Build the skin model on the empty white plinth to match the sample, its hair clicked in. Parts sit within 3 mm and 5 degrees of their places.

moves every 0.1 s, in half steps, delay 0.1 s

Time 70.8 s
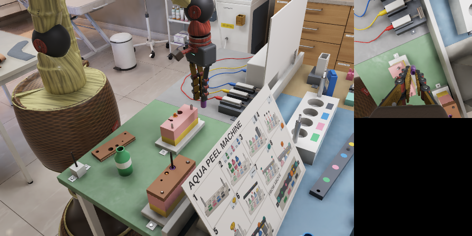C537 R514629455501600500557500418011e432501486

R409516526501486501500
R432514521
R454510513500496503500
R479504507
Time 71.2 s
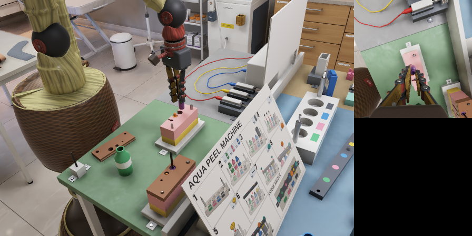C537 R495633460501600501564500423011e421496490

hold
hold
hold
hold
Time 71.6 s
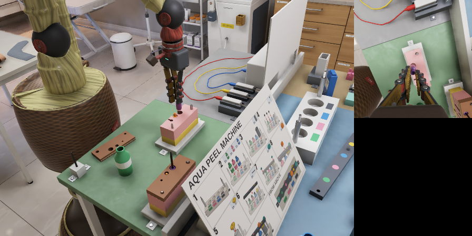C537 R493634461500600501565501424011e420496490

R496500498
R497506497
R499508499499500499500
R499508499
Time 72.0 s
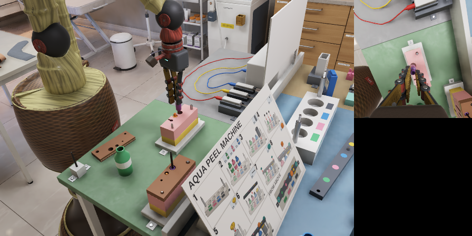C537 R493635461500600501565501424011e421496490

R497506500
R497506500
R497506500
R499508499
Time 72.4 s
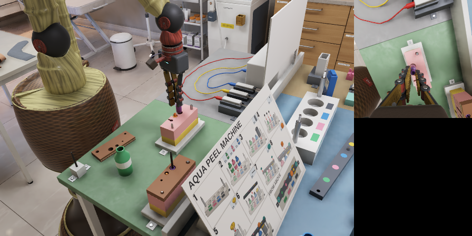C537 R493637461500600500565500424011e421497490

R499508499
R499508501
R497508500
R497508500
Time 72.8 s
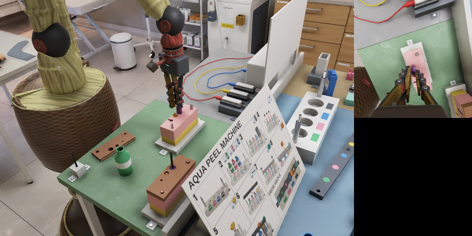C537 R493639461500600500565500424011e423498489

R497508500
R497508500
R497508500
R497506500
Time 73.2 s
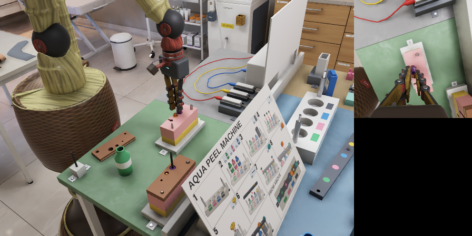C537 R493642461500600500565500424011e424499489

R497506500
R497508500
R499508499
R499508499
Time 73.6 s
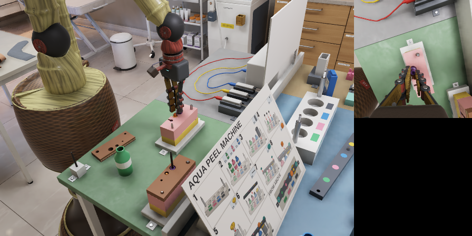C537 R493644461500600500565500424011e425499488

R499506499
R497506500
hold
hold
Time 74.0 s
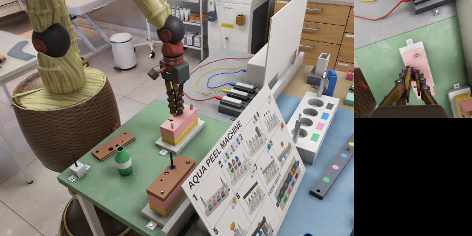C537 R493646461500600500565500424011e426500487

hold
R497498500500500500510
hold
hold
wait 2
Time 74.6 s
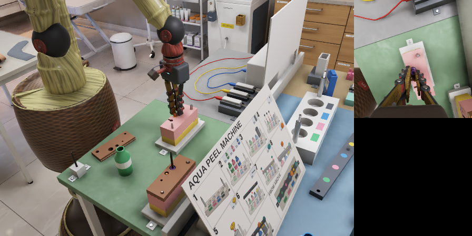C537 R493646461500600500565500424014e427500487

hold
hold
hold
R499482499
R496468498500500500514
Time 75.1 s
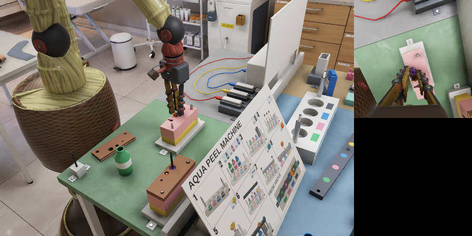C537 R493646461500600500565500424021e427500487

R483464491
R465470481500498500527
R440476469
R416480461500496500536
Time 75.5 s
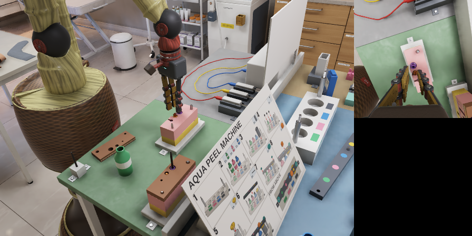C537 R490640459500600500565500424026e421497488

R396490464501494501500
R389500471501494501534
R386514479499494501500
R387524483499494501500e462492503
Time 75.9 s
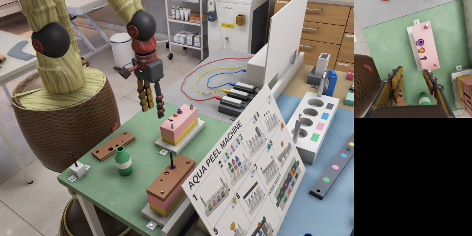C537 R471638452501600501568500426060e409494489

R390538486499494501500e475498494
R398548486499494501500e486506486
R410560487e501516475
R425562486498496504500e512518464
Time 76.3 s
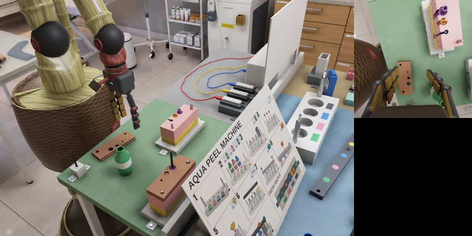C537 R449646448501600501571500429076e402493488

R448550489
R466536494
R483516497
hold
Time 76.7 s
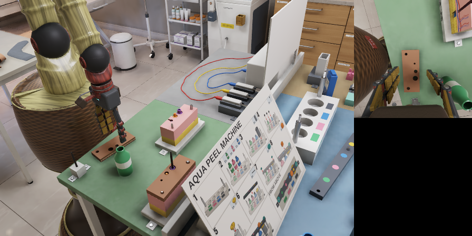C537 R438657445500600501572500431076e404496482

hold
hold
hold
hold
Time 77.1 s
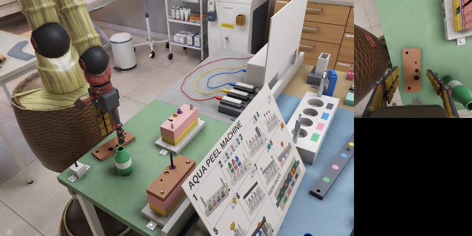C537 R437658445499600500572501431076e404497482

R499498501
R500500503
hold
R500498500
hold
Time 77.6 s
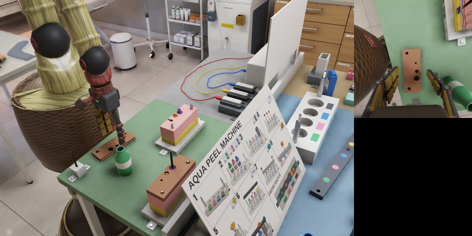C537 R437658446499600500572501431076e404497482

hold
R492506500500502497500
R487516498
R486528497
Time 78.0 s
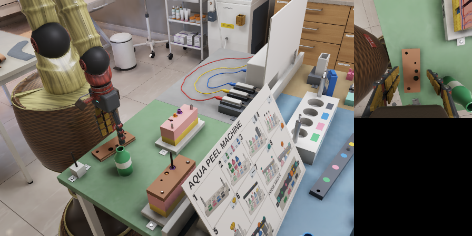C537 R437658445500600500572500430076e404497481

R492532497
R494528500
R499520501
R499508501
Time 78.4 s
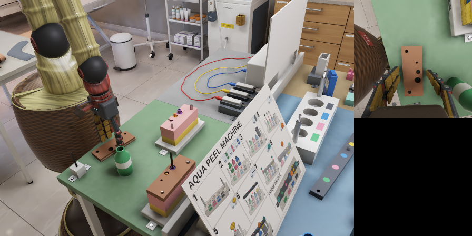C537 R435665445500600500571500430076e408500476

hold
hold
R499498501500502500469
R499498501
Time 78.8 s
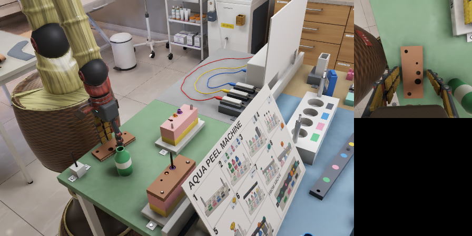C537 R435666445500600500571500430076e408501475

hold
hold
hold
hold
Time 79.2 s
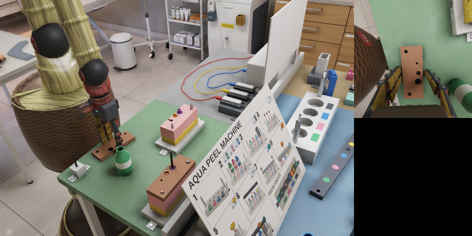C537 R435666445500600500571500429066e409501475

hold
hold
hold
hold
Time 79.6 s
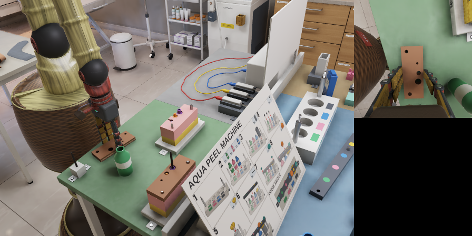C537 R435666445500600500571500429055e409501475

hold
hold
R499484501500502500500
R499468501500508500500
R503450506500524500500
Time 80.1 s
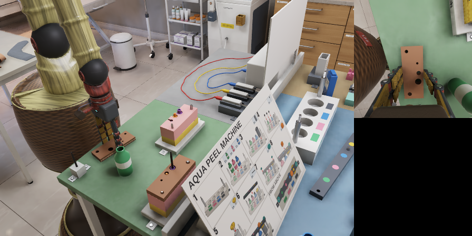C537 R435666445500600500570500429055e408501476

R505442511500542500500
R519438515500558500500
R532440516500570500500
R542450515501574501500
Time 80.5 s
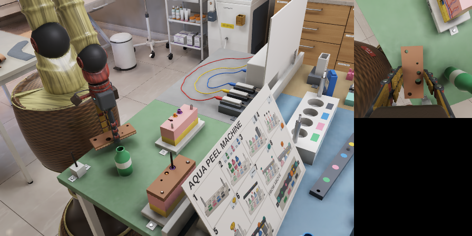C537 R437655446501600499549499413055e402495485

R546460514503576500500
R548466510501576499500
R548470507501576499500
R548472507501576499500
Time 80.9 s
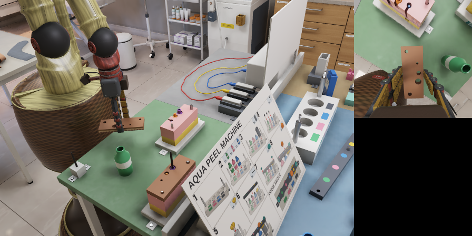C537 R447646449500600499497499400055e400492490

R548476507501576499500
R547478505500576500500
R547478505500574500500
R549478505500574497500
